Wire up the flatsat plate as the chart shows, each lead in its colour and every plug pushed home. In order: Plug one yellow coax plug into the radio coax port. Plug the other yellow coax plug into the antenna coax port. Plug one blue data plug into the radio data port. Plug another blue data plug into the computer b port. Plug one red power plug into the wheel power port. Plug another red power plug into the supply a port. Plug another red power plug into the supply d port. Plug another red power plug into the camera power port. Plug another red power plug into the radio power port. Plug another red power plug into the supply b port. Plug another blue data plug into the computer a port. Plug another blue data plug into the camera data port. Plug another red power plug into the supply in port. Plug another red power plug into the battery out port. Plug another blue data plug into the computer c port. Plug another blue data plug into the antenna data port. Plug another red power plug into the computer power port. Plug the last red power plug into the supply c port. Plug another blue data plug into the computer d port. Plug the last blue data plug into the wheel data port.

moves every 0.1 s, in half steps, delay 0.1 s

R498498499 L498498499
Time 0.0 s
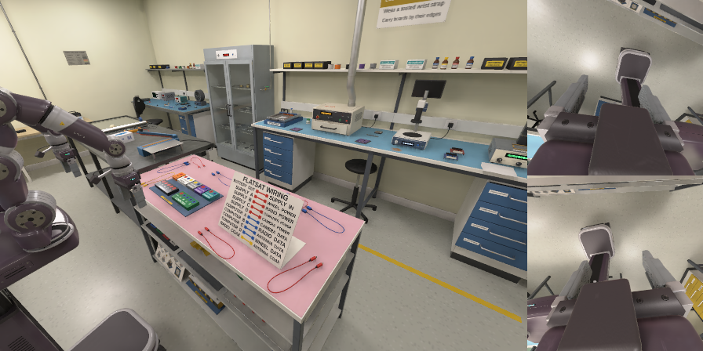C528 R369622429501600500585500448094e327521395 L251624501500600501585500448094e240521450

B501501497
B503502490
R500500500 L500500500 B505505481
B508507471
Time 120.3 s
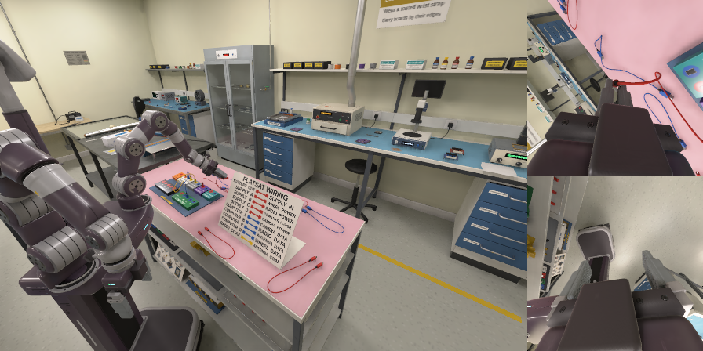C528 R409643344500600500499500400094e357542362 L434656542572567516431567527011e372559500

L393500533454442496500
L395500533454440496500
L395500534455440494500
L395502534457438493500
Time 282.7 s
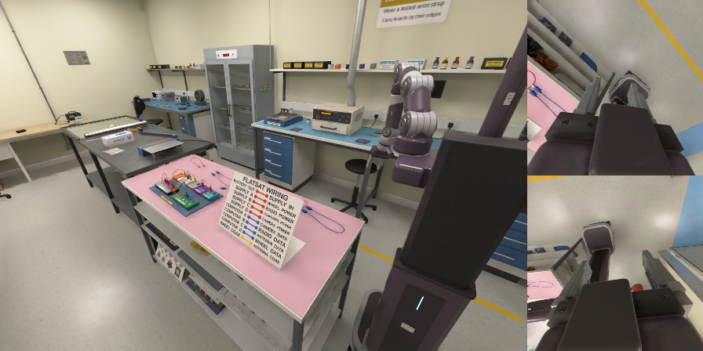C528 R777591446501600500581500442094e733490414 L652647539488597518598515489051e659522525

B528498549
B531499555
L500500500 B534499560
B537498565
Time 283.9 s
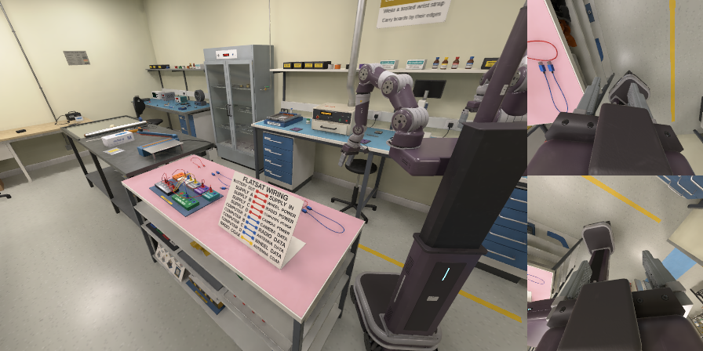C528 R768591542500600500600500497094e748490490 L612647549479597508588515545051e625522541

B549498586
B549499586
B548499585
B547499583
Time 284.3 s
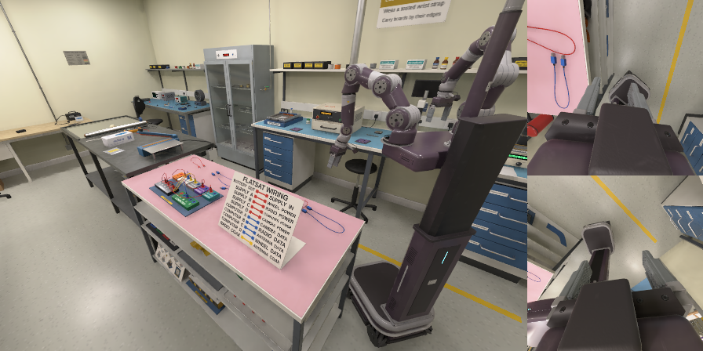C528 R746591578500600500597500523094e740490523 L593647546478597503573515566051e608522542

B546498581
B544498578
B542498575
B540499571
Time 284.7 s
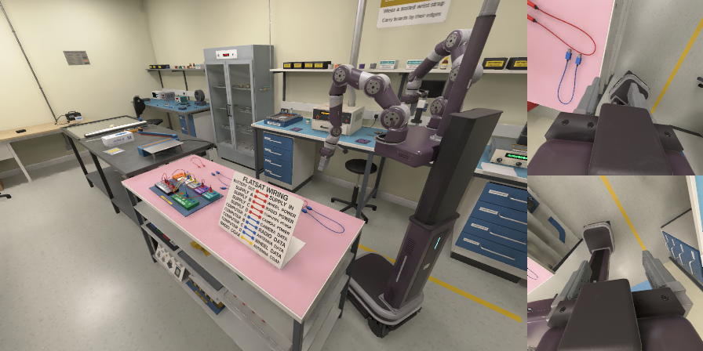C528 R718591607500600500589499545094e725490552 L577647539478598497555515582051e593522538

B538499566
B535498562
B532498557
B529498551
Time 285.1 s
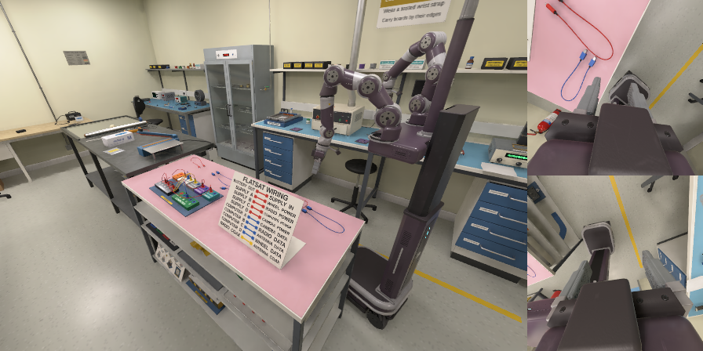C528 R690591625500600500578499562094e708490572 L565647530479598493538515591051e581522532

B526498545
B522499539
B518499533
B515499526
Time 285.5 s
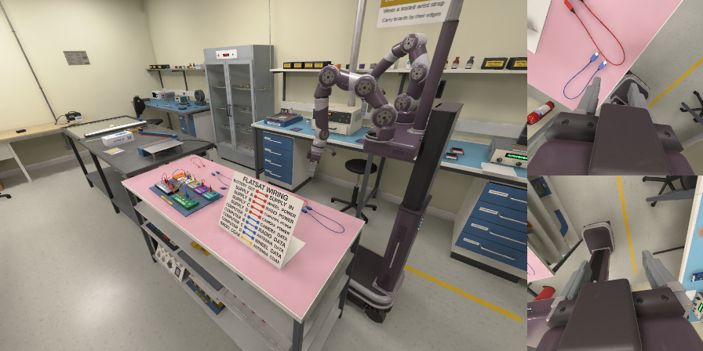C528 R669591633500600500569500572094e694490584 L559647522480598490525515596051e574522527

B511499520
B507499513
hold
hold
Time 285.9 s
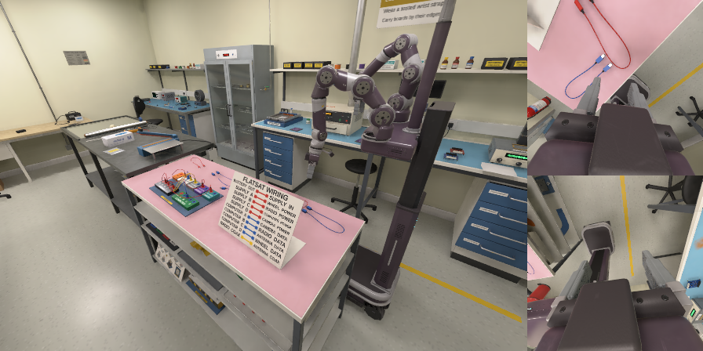C528 R658591636500600500564499577094e687490588 L556647519481598489519515597051e571522524

hold
hold
hold
hold
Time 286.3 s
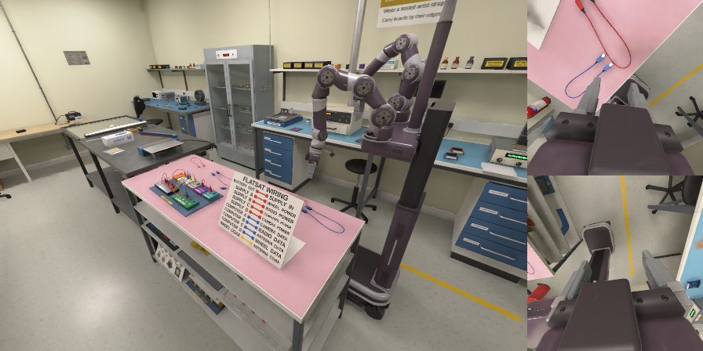C528 R659591636500600501564500577094e687490589 L556647518481598489519515597051e570522524

B501500500
B505500500
B512500500
B519501500
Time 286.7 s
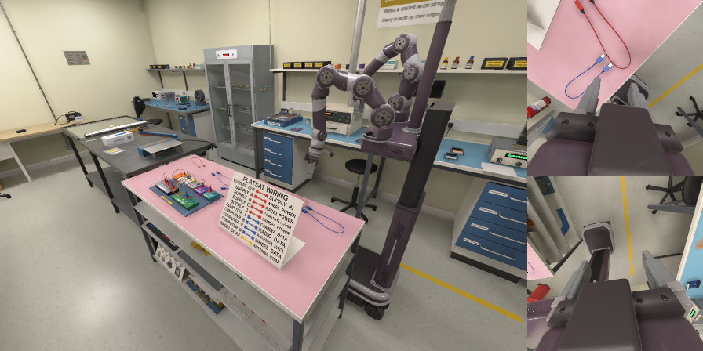C528 R658591637500600501564499577094e687490589 L556647519481598489519515597051e570522525

B525501500
B531501500
B537501500
B542501500
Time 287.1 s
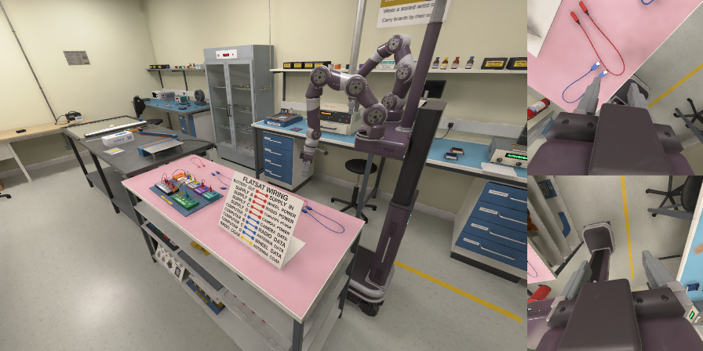C528 R651591643500600501564499577094e679490596 L548647525481598489519515597051e562522531

B547501501
B552501501
B557502500
B560502500
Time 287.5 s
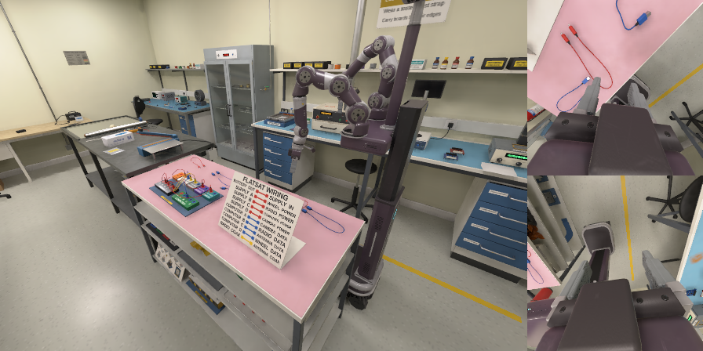C528 R635591655500600501564500577094e663490608 L533647537481598489519515597051e547522543

B563502500
B566502500
B568502500
B568502501
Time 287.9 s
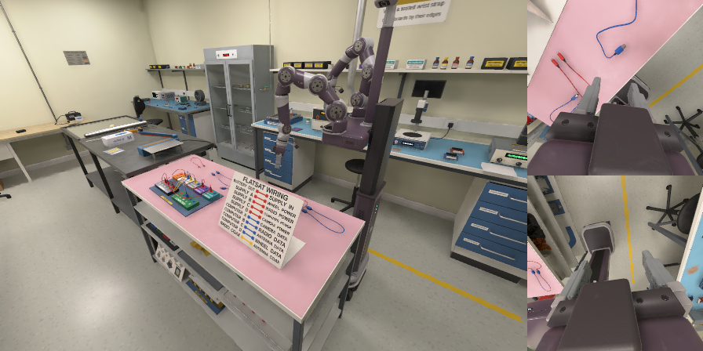C528 R614591672500600501564499577094e642490625 L511647554481598489519515597051e526522560

B569502501
B569502500
B568501500
B566501500
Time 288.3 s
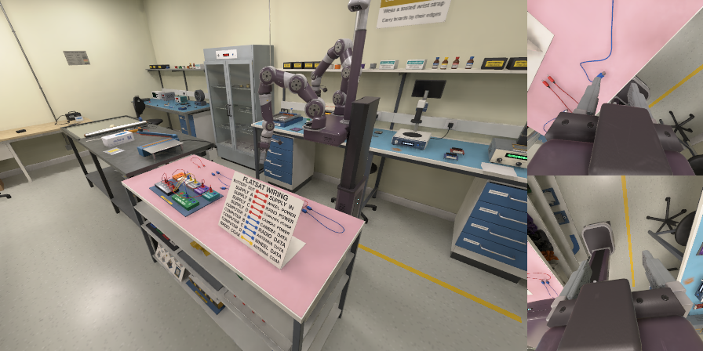C528 R590591690500600501564499577094e619490643 L488647572481598489518515597051e503522578

B564502501
B561502501
B558502500
B554501500
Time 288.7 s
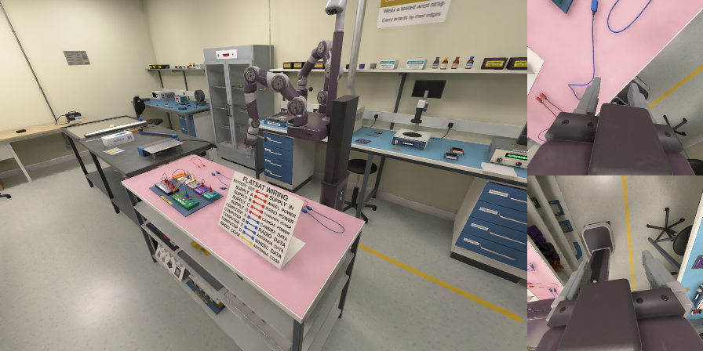C528 R569591708500600500564500577094e598490660 L467647589481598489518515597051e481522595

B550501500
B545501500
B540501500
B534501500
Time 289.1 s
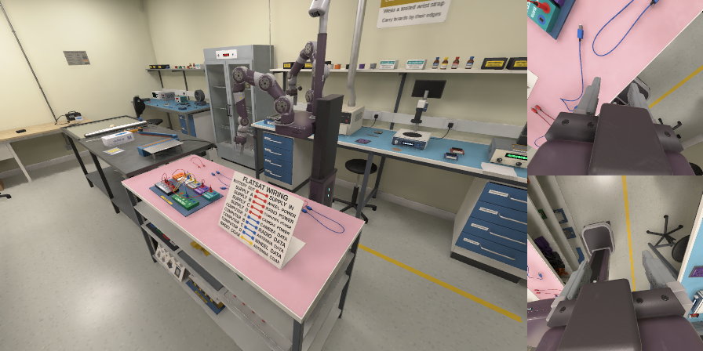C528 R552591721500600500564499577094e581490673 L449647603481598489518515597051e464522608

B528501500
B521501500
B515501501
B508500500
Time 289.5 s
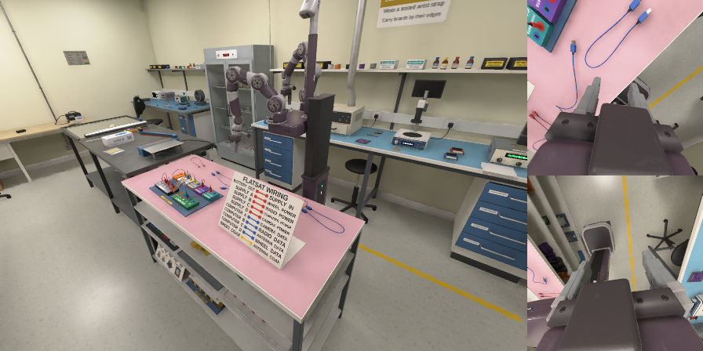C528 R542591729500600500564499577094e571490681 L440647610481598489518515597051e455522616

hold
hold
hold
hold
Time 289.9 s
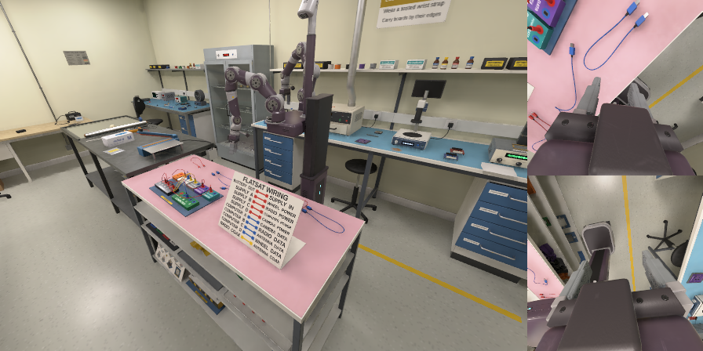C528 R541591730500600501564499577094e569490682 L438647611481598489518515597051e453522617

hold
hold
R501506498e500506500 L501506498e500506500
R504518498e500520500 L504518498e500520500
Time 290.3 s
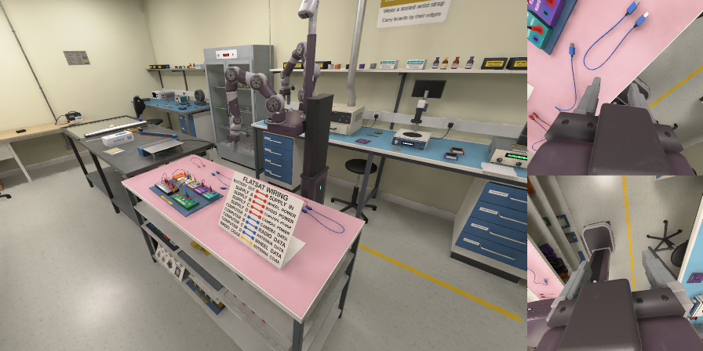C528 R540591730500600500564499577094e569490683 L438647612481598489518515597051e453522617

R504534498e500534500 L504532498e500534500
R503546500e498544503 L503544500e497546500
R503552500e496546505 L500552500e496554502
R502550501e498546503 L500550500e497552500
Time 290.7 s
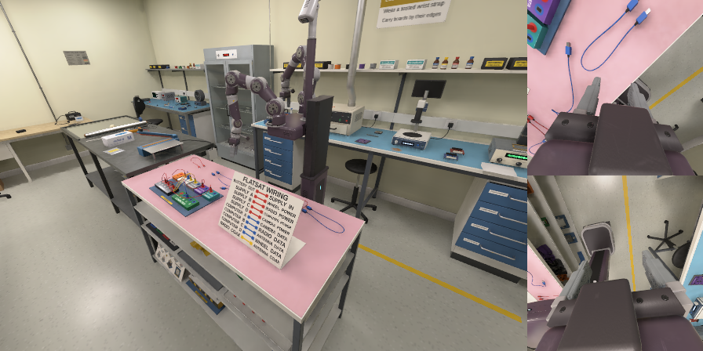C528 R541598730500600501564500577094e569497683 L439654611481598489518515597051e452529617

R501546498e500546500 L500546500e500546500
R501542498e501546498 L503542500e500544500
R504542498e501544498 L503542500e500544500
R503542500e500544500 L503542500e501544498
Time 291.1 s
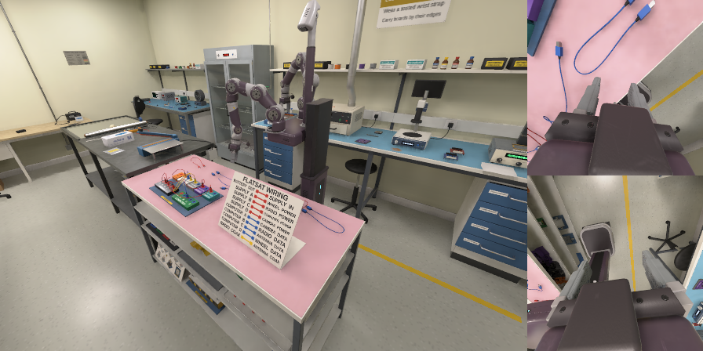C528 R540608730500600500564500577094e569507683 L438665612481598489518515597051e452539618

R503544500e500544500 L501542498e501544498
R501538498e502544497 L501536498e503538500
R501526498e505538491 L501526498e507526498
hold
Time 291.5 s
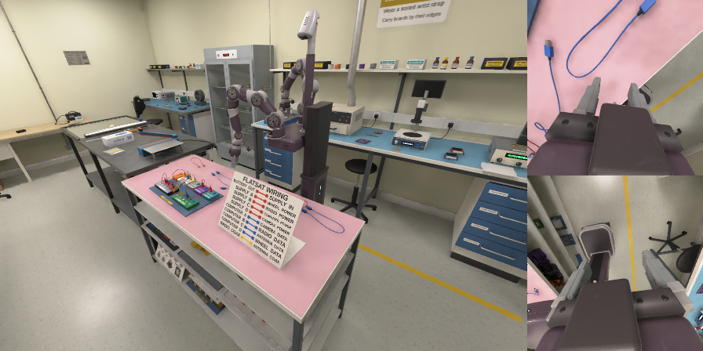C528 R541618730500600500564500577094e569516683 L438674612481598489518515597051e452548617

hold
hold
hold
hold
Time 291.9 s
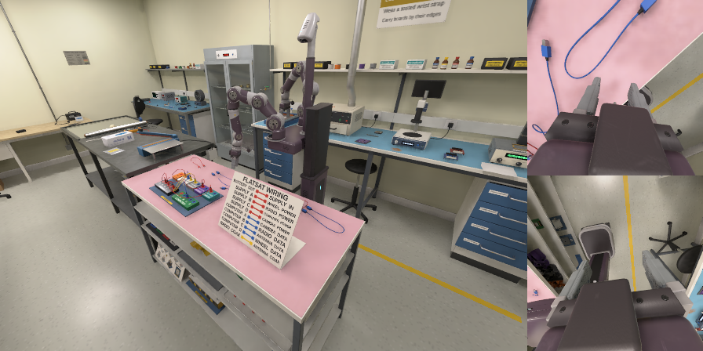C528 R541619730500600501564499577094e569518682 L438675611481598489518515597051e453550617

R503500500 L502500494500492503500
L503498487504484505500
L501498476507470510500
L500498467510456513500
